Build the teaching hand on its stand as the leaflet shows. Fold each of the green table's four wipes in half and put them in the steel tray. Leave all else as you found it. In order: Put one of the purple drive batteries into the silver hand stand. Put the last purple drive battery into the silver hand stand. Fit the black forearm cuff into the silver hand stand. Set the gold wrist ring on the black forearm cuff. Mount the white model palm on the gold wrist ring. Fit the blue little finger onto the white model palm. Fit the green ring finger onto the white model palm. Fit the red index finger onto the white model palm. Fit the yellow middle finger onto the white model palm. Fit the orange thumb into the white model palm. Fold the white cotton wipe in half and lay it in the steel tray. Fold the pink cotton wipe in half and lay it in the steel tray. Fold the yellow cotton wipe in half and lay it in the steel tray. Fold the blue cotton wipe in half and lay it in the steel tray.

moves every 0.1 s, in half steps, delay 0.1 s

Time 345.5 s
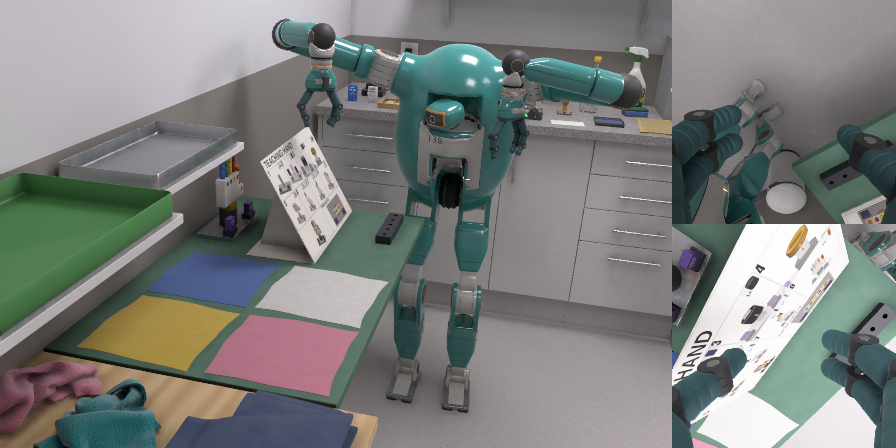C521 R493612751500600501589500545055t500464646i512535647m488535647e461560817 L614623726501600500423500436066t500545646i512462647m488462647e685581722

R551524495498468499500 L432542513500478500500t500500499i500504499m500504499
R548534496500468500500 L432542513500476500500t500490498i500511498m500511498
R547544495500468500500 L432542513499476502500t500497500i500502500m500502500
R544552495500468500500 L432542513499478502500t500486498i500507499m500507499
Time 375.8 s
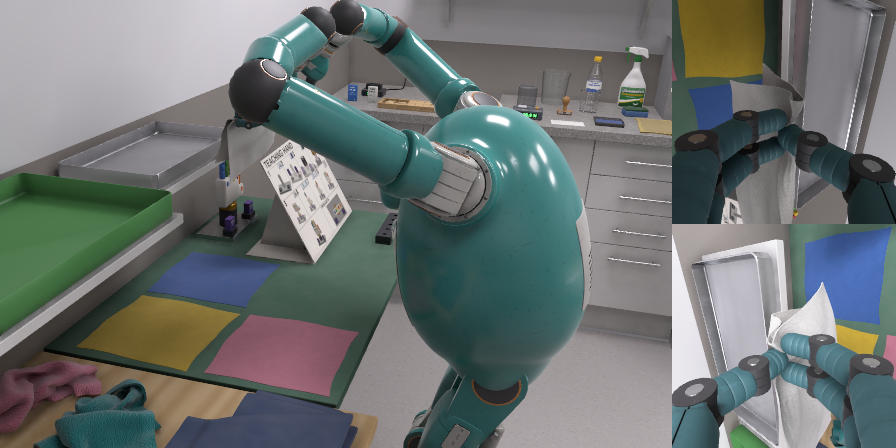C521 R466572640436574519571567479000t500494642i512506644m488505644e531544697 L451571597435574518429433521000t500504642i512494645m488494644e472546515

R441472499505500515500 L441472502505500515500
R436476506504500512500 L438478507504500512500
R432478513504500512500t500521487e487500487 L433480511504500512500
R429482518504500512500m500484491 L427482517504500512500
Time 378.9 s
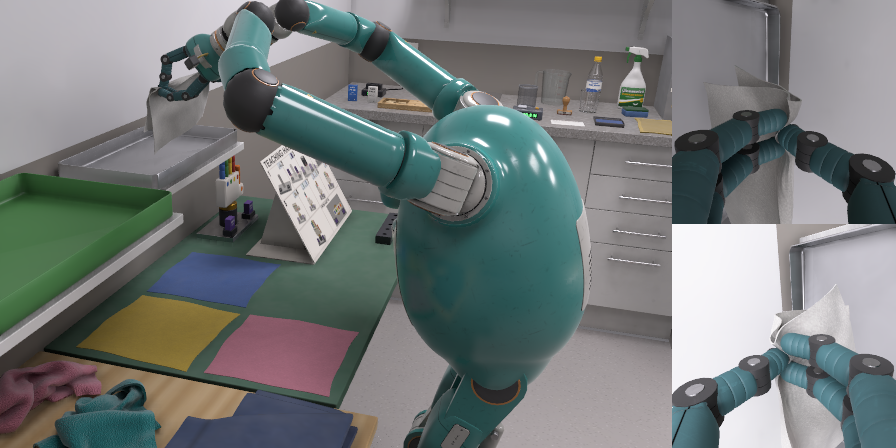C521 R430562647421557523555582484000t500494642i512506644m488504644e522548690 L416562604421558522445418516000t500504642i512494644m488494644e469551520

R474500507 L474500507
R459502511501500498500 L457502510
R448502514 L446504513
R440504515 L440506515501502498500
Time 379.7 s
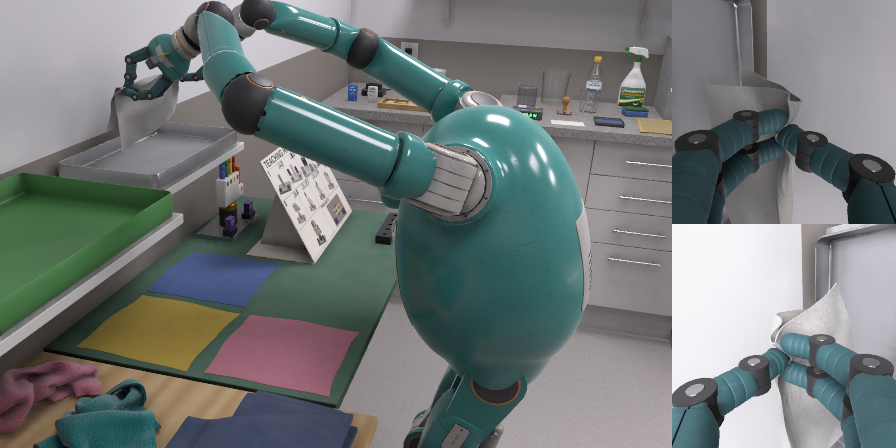C521 R409564653422559522557581484000t500494642i512506644m488504644e514551680 L394563609422559523444419517000t500504642i512494644m488494644e467555531

R463512509498500496500 L462512511
R467516510498500496500 L467516510499500497500
R467520510499500497500 L468520508499500494500
R473526509501500496500 L473524509499500494500
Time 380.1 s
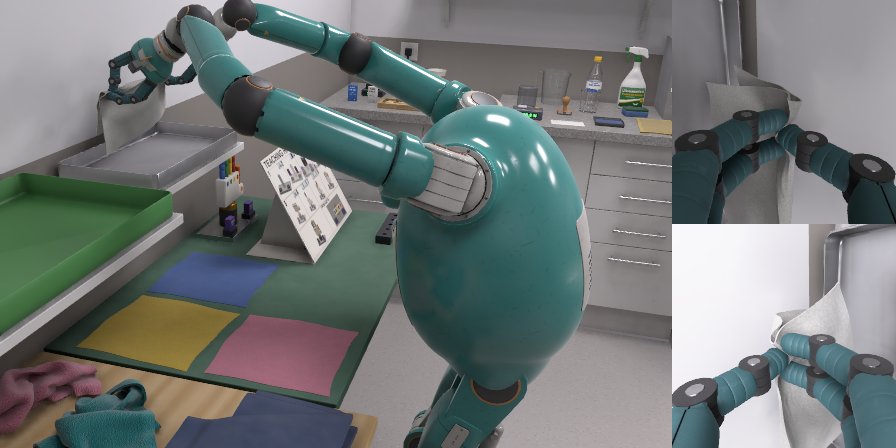C521 R401567655424561521559579483000t500494642i512506644m488504644e509554675 L387567611424561522441421517000t500504642i512494644m488494644e466557537

R480528506499500494500 L478526507498500496500
R488526504497500493500 L488528504497500493500
R494526501497500493500 L497528501498500492500
R503526499498500492500 L504526498498500492500
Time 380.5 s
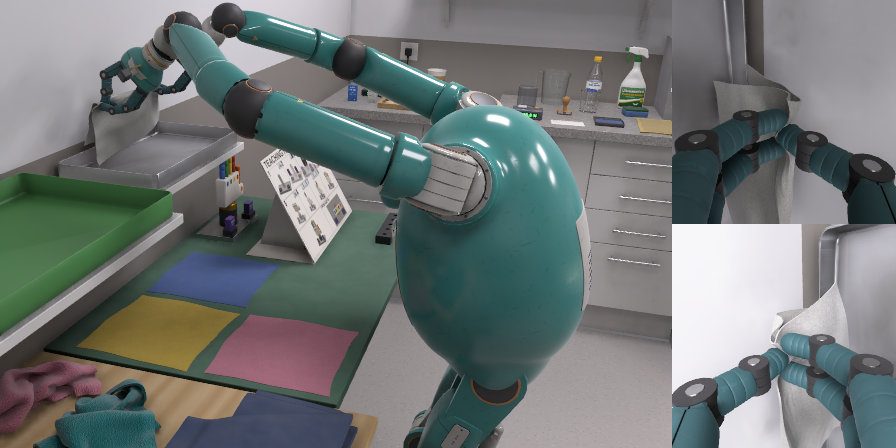C521 R398573656427565520563576482000t500494642i512506644m488504644e507556672 L384573612427565522437424518000t500504642i512494644m488494644e466559541

R508528498498500489500 L507526497497500491500
R512526496496500488500 L511526498496500488500
R512528496496500488500 L514528497497500486500
R515528495497500486500 L515528495497500486500
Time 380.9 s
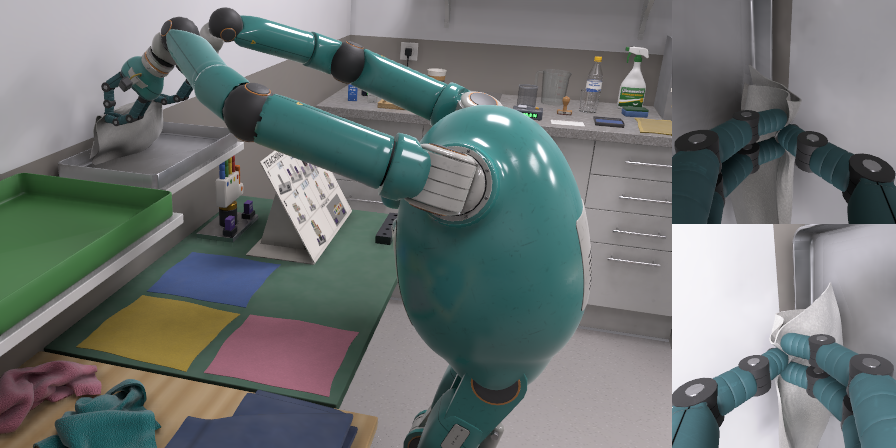C521 R401579655433572519569570480000t500494642i512506644m488504644e507558671 L386579612433572520431431520000t500504642i512494644m488494644e465560542

R518528495495500485500 L516526494495500485500
R519526493495500485500 L519526493495500485500
R519526496497500483500 L520526494495500485500
R520526494497500483500 L520526494495500485500
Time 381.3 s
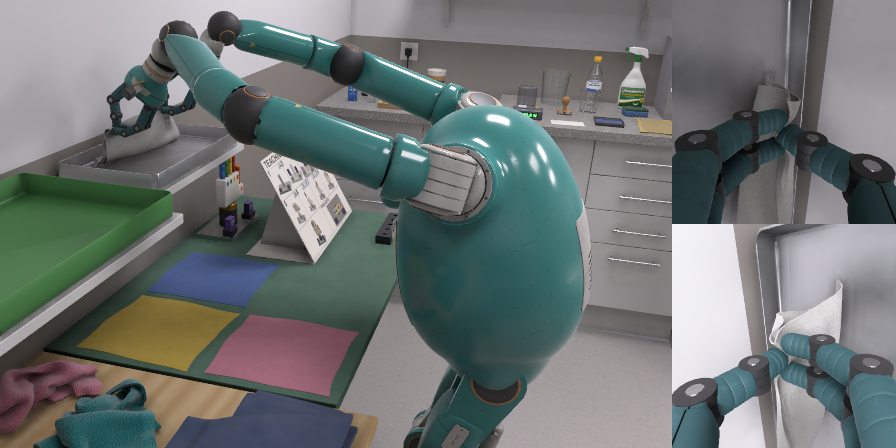C521 R405585654442580517577560479000t500494642i512506644m488504644e506559671 L390585610442579518424439522000t500504642i512494644m488494644e465562542

R520524494495502485500 L520524494494500484500
R520524494494500484500 L522526493495500482500
R520524494494500484500 L522524493497500483500
R522526493495500482500 L522524493495500485500
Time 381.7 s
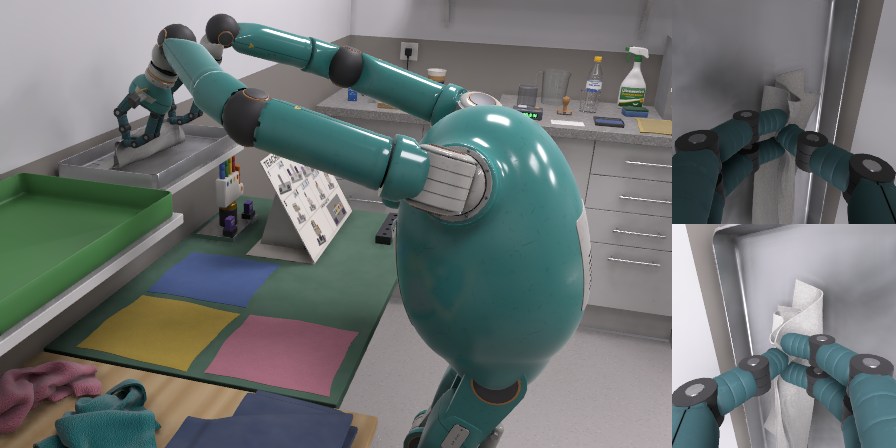C521 R410591652452586513583550476000t500494642i512506644m488504644e505560670 L395591609452586515417450524000t500504642i512494644m488494644e465563542

R523526494495500482500 L520524494494500484500
R520524494495500485500 L520524494495500482500
R519524496495500485500 L520524494495498485500
R520522494495500485500 L520522494495498485500
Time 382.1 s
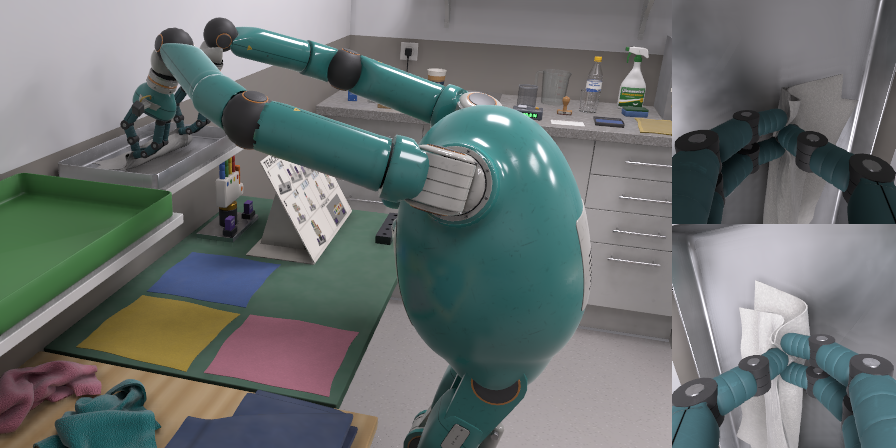C521 R415597651463592510589539475000t500494642i512506644m488504644e505562670 L400596608462592511412461525000t500504642i512494644m488494644e465564543

R520520494497500486500 L520520494495500485500
R518518495499500487500 L518516495496500488500m500517492
R515514495498500489500 L515514495497500491500
R512510496497500493500 L512512496498500492500
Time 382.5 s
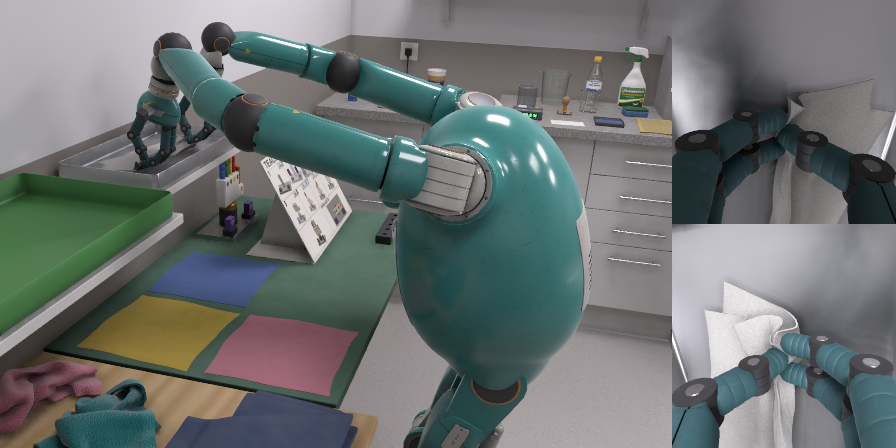C521 R419600650471595508592530474000t500494642i512506644m488504644e504563669 L404600606471595509408470526000t500505642i512494644m488495644e465565544

R508508498499500494500 L509508497i500518491
L506504499499500497500m500517491
hold
hold
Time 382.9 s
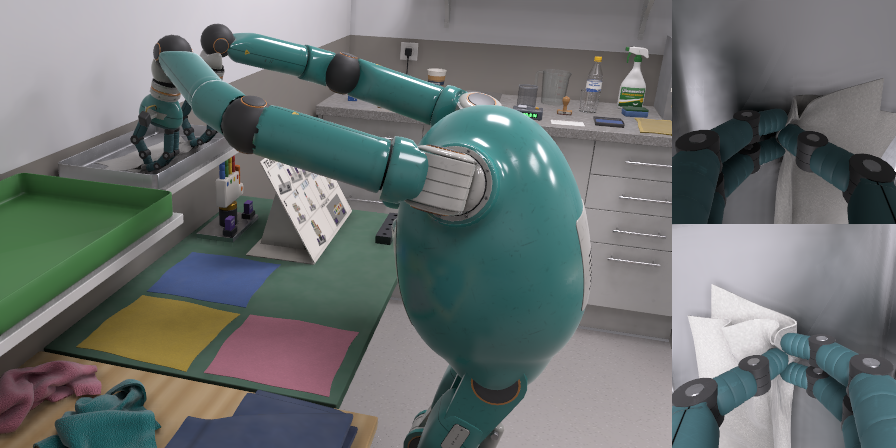C521 R420601649474596508593527474000t500494642i512506644m488504644e504564669 L405601606474596508408472526000t500505642i512494644m488495644e464566544

Rm500484492
Rt500514492i500489495m500490495 Lt500486492i500512494m500511494
Rt500502499i500499500m500501500 Lt500499499i500501499m500501499
Rt500493502i500506502m500508502 Lt500508503i500494502m500493502
Rt500491503i500507502m500509502 Lt500510503i500492502m500492502
Rt500491503i500508502m500509502 Lt500510503i500493502m500493502
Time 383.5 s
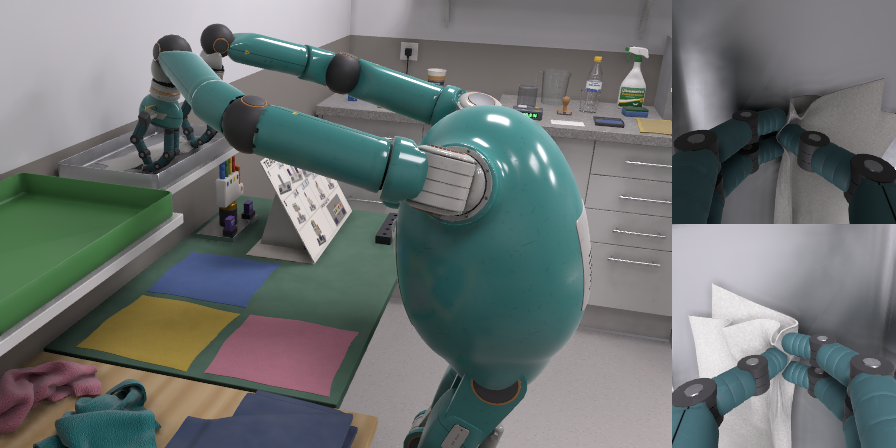C521 R420601649474596508593528474000t500491643i512509645m488508645e504564669 L405601606474596508408472526000t500509644i512491645m488491645e464566544

Rt500493501i500507501m500507501 Lt500507501i500492501m500492501
Ri500504501m500504501 Li500492501m500493501
Rt500499500i500502500 Lt500501500i500492501m500493501
Li500493502m500493502
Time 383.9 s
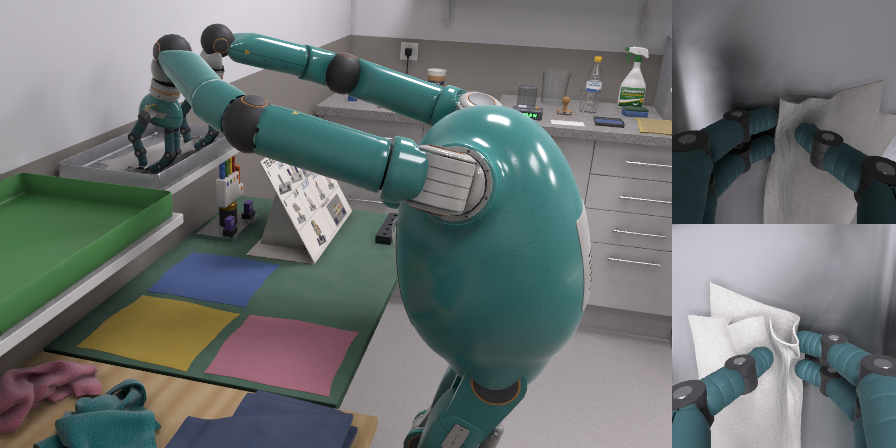C521 R420601649474596508593527474016t500483645i512516647m488516647e504564669 L405601606474596508408472526014t500517645i512486645m488486646e464566544

Rt500497500i500503500m500503500 Lt500503500i500490502m500491502
L500504500i500490502m500490502
R500498500 L500504500i500490502
L500504500m500492502
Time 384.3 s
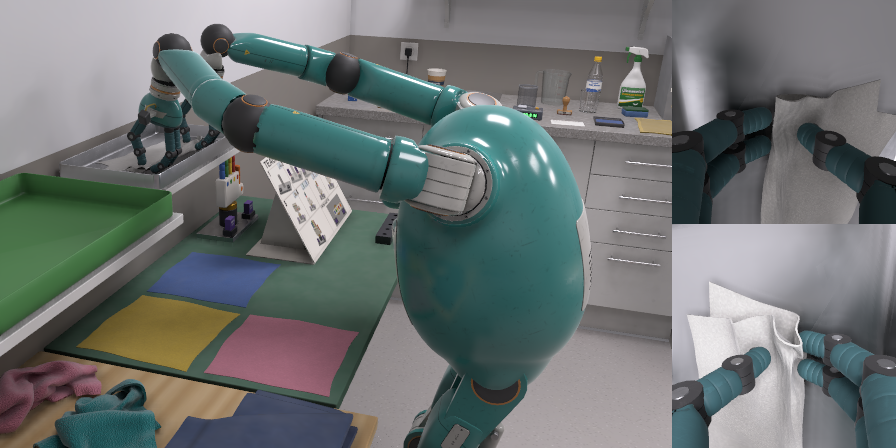C521 R420601649474596508593527474021t500480645i512518647m488518647e504564669 L405600606473596508408472526021t500520645i512482646m488482646e465565544

Rt500497500i500503500m500503500 Lt500503500i500490502m500490502
R501498498 L502504501i500490502m500490501
R503494499t500497500i500504500m500504500 L503502499t500503500i500489501m500489501
R503490499 L503498499t500502500i500490501m500490501
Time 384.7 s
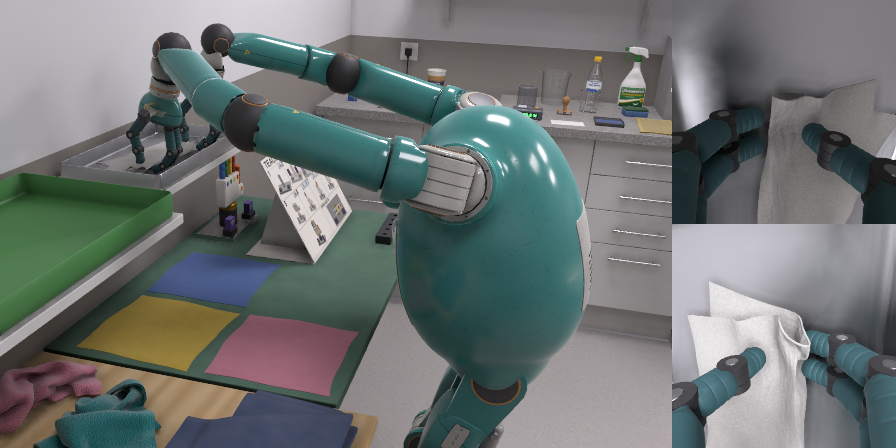C521 R420601649474596508593527474027t500477645i512521647m488521647e504563669 L405600606474596508408472526029t500523645i512477646m488476646e465565544

R503488499 L503494499
R501484498 L503488499m500495501
R501478498 L503478499i500499501m500499501
R503470499 L503468499i500506500m500506500
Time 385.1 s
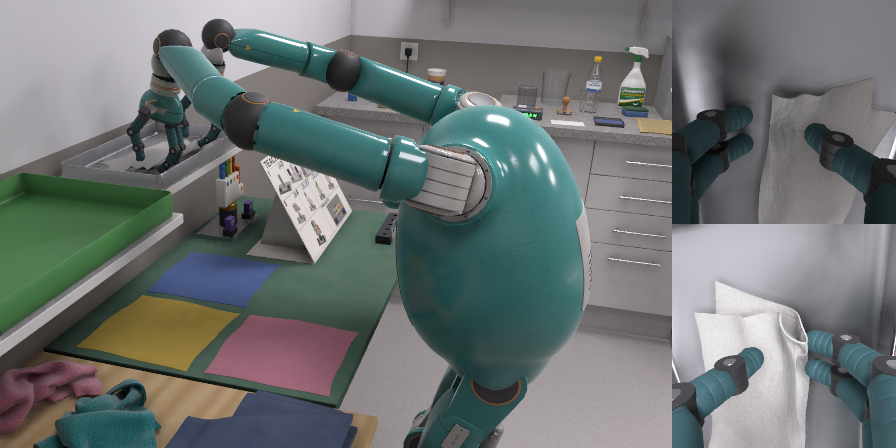C521 R421597649474596508593528474030t500476645i512523647m488523647e504561668 L406597606474596508408473526038t500524645i512469647m488469648e465564545

R504464501 L503464499i500507499m500507499
R503456499 L503456499i500506499m500506499
R504452498 L503452499
R504452498 L503450499i500502500
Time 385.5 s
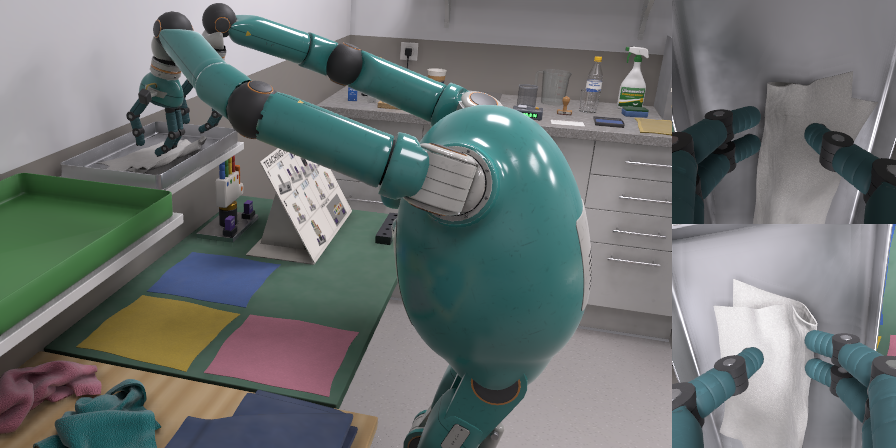C521 R421588649474596508593528474030t500476645i512523647m488523647e505556665 L407588606474596508408472526031t500524645i512476647m488476647e467558547

R503456499 L503456499m500501500
R503464499 L502466501
R503476499 L502476501
R502488501 L500488500
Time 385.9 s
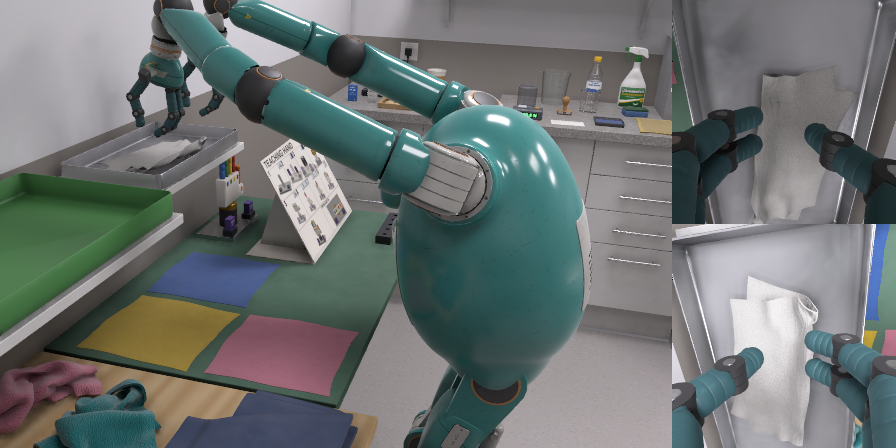C521 R422580649473596508593528474030t500476645i512523647m488523647e505552660 L407580605474596508408473526030t500524645i512477647m488477647e469554551

R500496500
hold
hold
R492504502498502503500t500504500i500495500m500495500 L496502499502500504500t500496500i500504500m500505500
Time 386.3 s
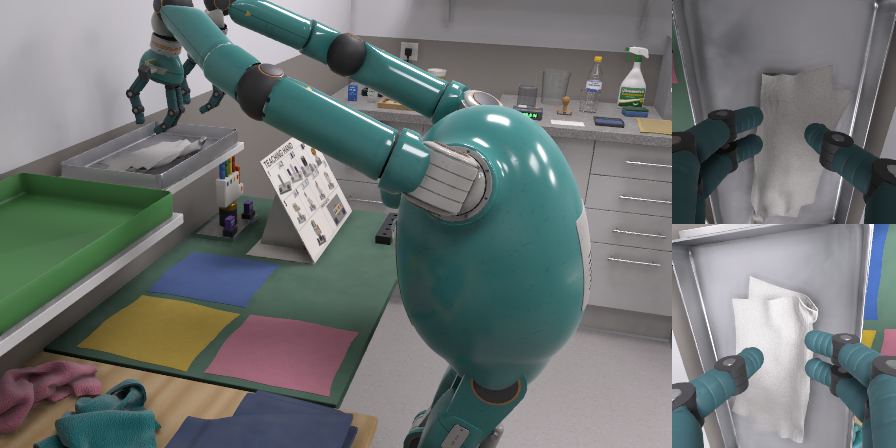C521 R422579649474596508593528474030t500476645i512523647m488523647e505552659 L407579605474596508408473526030t500524645i512477647m488477647e470554551

R481508507496502509500t500508500i500492500m500492500 L488506500506500506500t500492500i500508500m500508500
R472514510496500514500t500507498i500494498m500494498 L481514500511498509500t500492497i500506498m500506498
R465518513495502518500t500502500i500497500m500497500 L476518504513498513500t500498500i500503500m500503500
R459524516493502522500t500504500i500495500m500495500 L470522502516498515500t500496500i500504500m500504500
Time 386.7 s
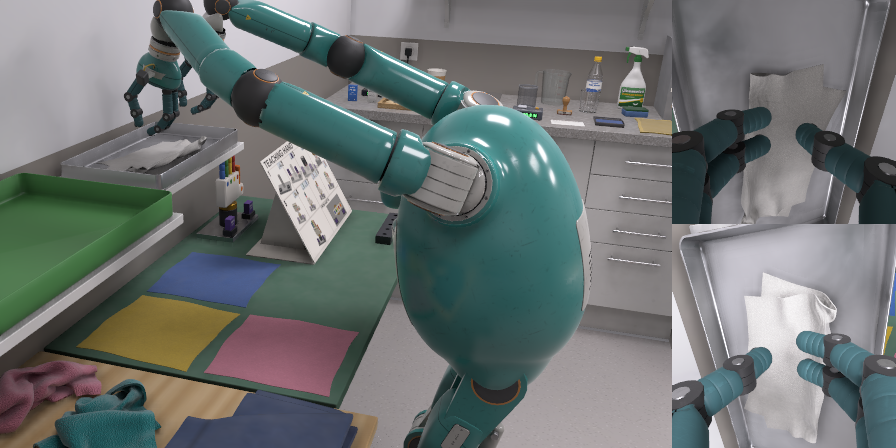C521 R416582651465593505589536472016t500483644i512516646m488516646e505554664 L403582606467593514410464523016t500516644i512484646m488484646e467556545

R456524516494502524500t500502501i500497501m500497501 L470522502520498518500t500498502
R457526515494502524500t500504501i500496500m500496500 L472524503520498518500t500497500i500504500m500504500
R461526512492502526500t500510496i500491497m500492497 L472524503520498518500t500491496i500507497m500508497
R466526511492504526500t500501500i500499500m500499500 L475526502520498518500t500499500i500502500m500502500
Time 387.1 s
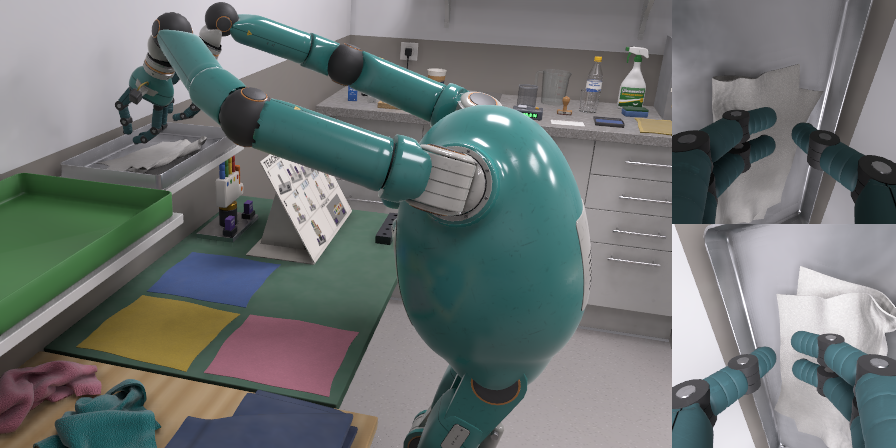C521 R407588653448585501581550468006t500488645i512511646m488511646e506560672 L396586607455585526415450516007t500512644i512488646m488488646e464563535

R472526510494504524500 L479526503518498517500t500493497i500505498m500505498
R477526506497500515500 L481524504t500488495i500509497m500509497
R478526507 L481524504502500504500t500503501i500498501m500498501
R478524507 L480524506t500508504
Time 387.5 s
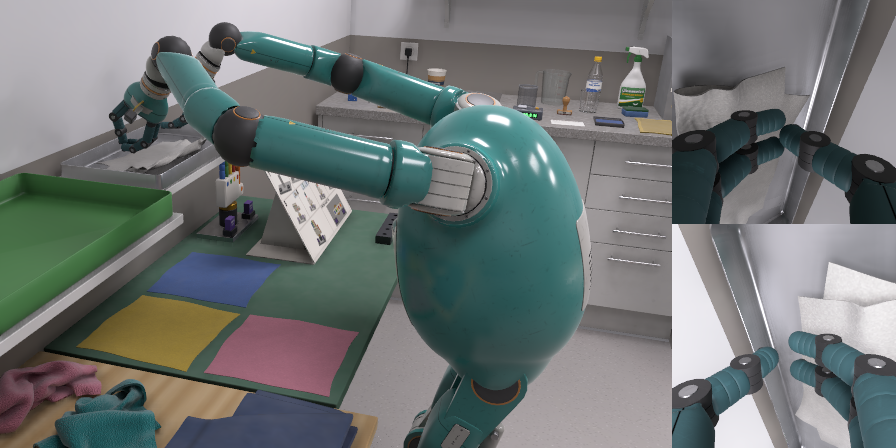C521 R401593655439579500574558466008t500487645i512512647m488512647e506566676 L392591608448579532419442511000t500505642i512494644m488494644e463568530

R482526505 L481526504500500500500
R486522503 L485524505
R489520502 L491520503
R493516503 L493516503
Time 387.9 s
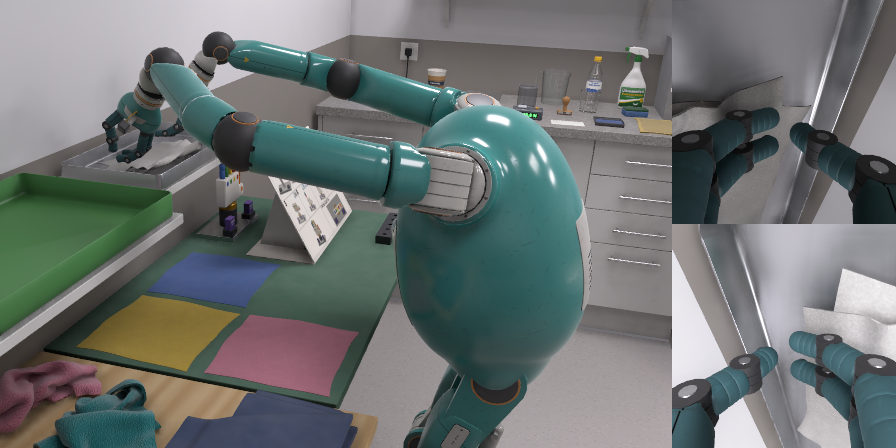C521 R398598656439579500574557466008t500487645i512512647m488512647e505568673 L388597609448579532419442511008t500513646i512488646m488489646e462570532

R496510502 L494512501
hold
R500502500
hold
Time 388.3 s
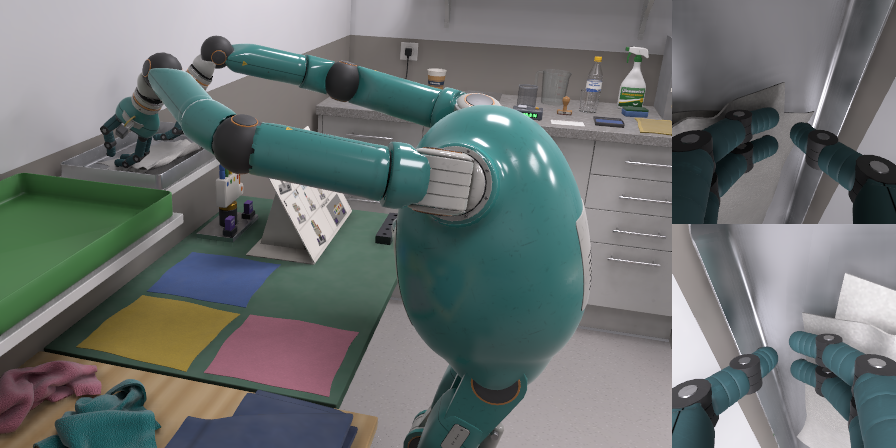C521 R397599656439579500574558466008t500487645i512512647m488512647e504569673 L388598609448579532419442511008t500513646i512488646m488489646e462571533

hold
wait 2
R500502500 L500502500
hold
R500504500 L500504500
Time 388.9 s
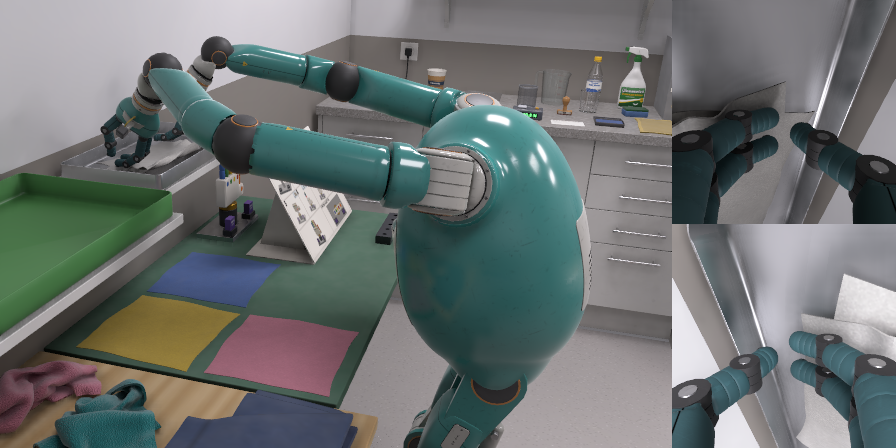C521 R397600657439579500574558466008t500487645i512512647m488512647e504569673 L388598609448579532419442511008t500513646i512488646m488489646e462571533

hold
R500502500 L500504500
R500502500
L500504500
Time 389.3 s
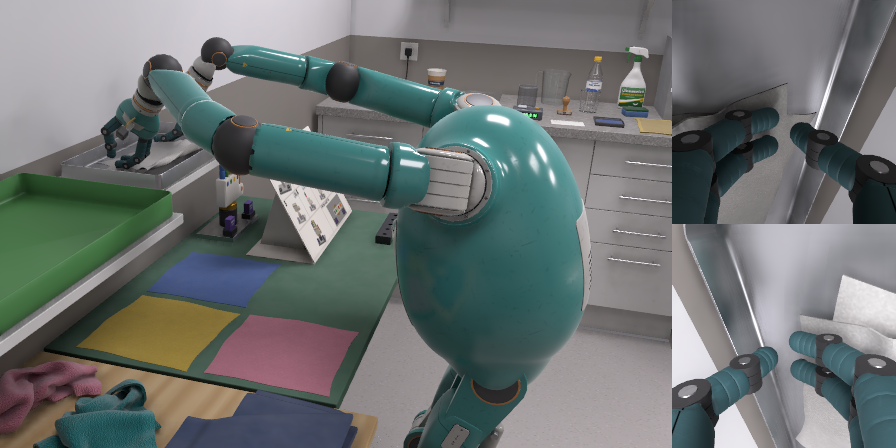C521 R397600656439579500574558466008t500487645i512512647m488512647e504569674 L388599609448579532419442511008t500513646i512488646m488489646e462572532

R500502500
R500502500 L500502500
R500504500 L500504500i500499501
hold
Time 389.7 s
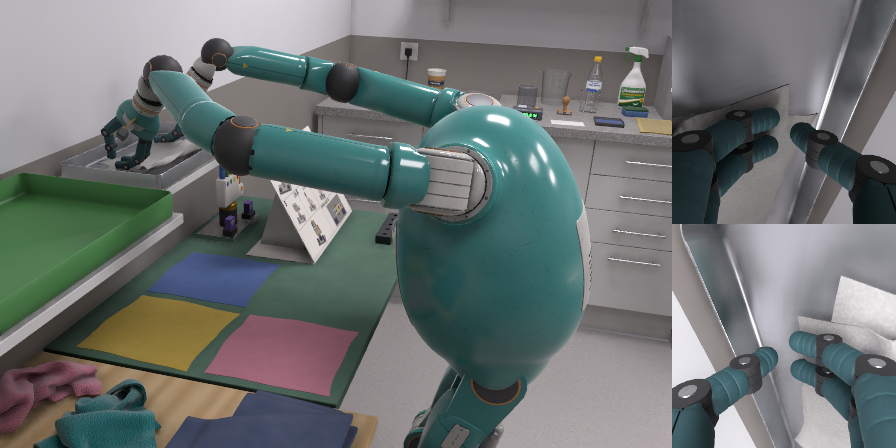C521 R397601656439579500574558466008t500487645i512512647m488512647e504570674 L388599609448579532419442511008t500513646i512489646m488489646e462572532

R502502501 L496504502
R502502501 L495502504
R502504504 L493502507i500497502
R504504505 L490502508i500496502
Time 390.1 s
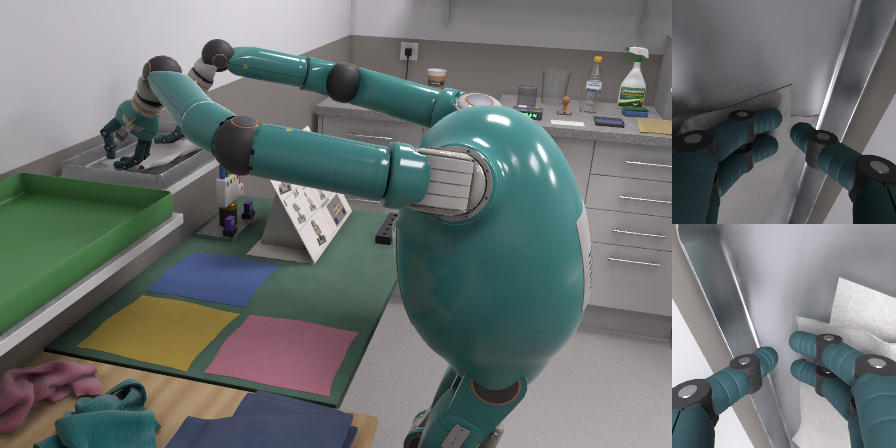C521 R398601657439579500574558466008t500487645i512512647m488512647e505570675 L387600610448579532419442511007t500513646i512490646m488489646e462572534

R504504505 L490502508
R504504505 L490502508i500495502
R504502505 L489502510
R504502505 L487502508i500494501
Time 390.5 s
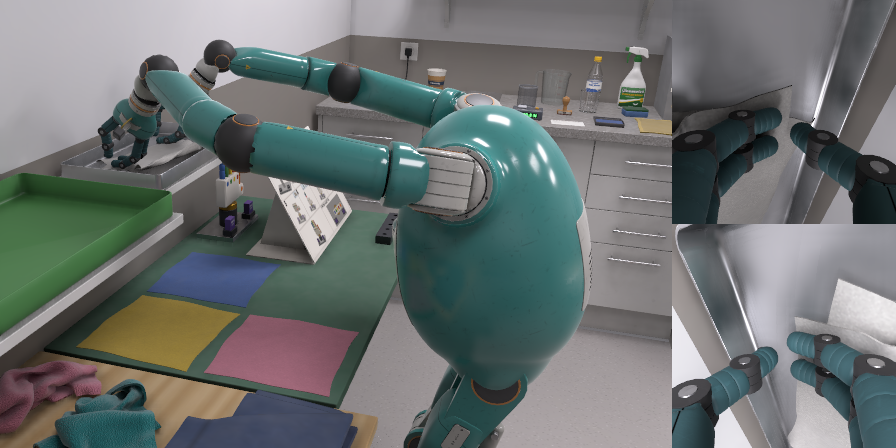C521 R399601658439579500574558466007t500487645i512510646m488512647e506570676 L385599611448579532419442511007t500513646i512490646m488489646e462572537

R504502505i500503501 L487502508
R503502507 L490502508
R502502504i500504501 L491502506i500494502
R501502503 L492502504
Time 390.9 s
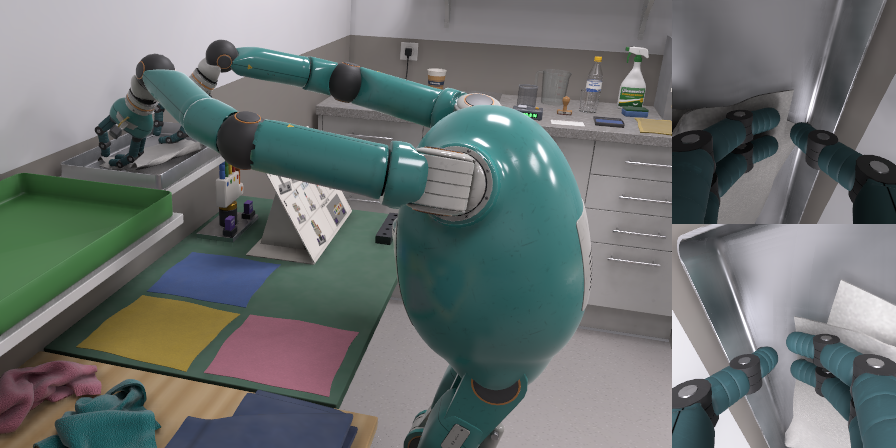C521 R400601659439579500574558466007t500487645i512510646m488512647e506570678 L383599613448579532419442511008t500513646i512489646m488489646e463572541

Ri500505501
Ri500505502
Ri500506502
hold
R500502500i500506502
hold
Ri500507502 Li500494503
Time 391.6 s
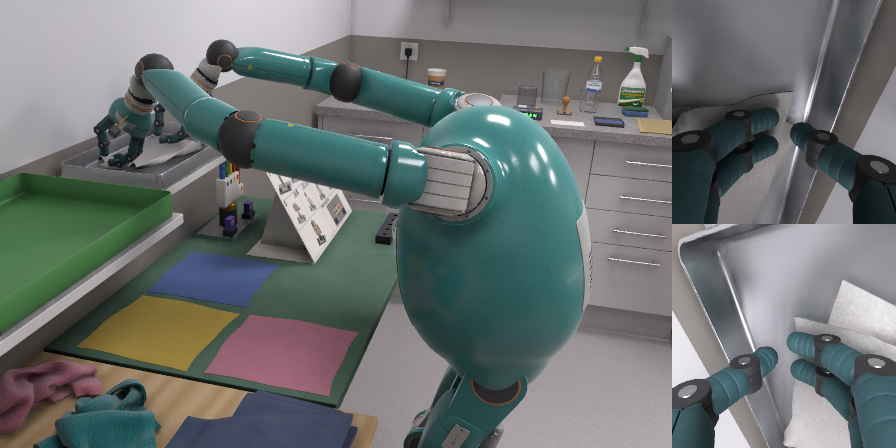C521 R400601659439579500574558466007t500487645i512511646m488512647e506570678 L383599613448579532419442511008t500513646i512488646m488489646e463572541

hold
R498502499i500507503 L501504498
L505504496
R497502498 L509502494i500494502
R496502495i500507502 L511502490
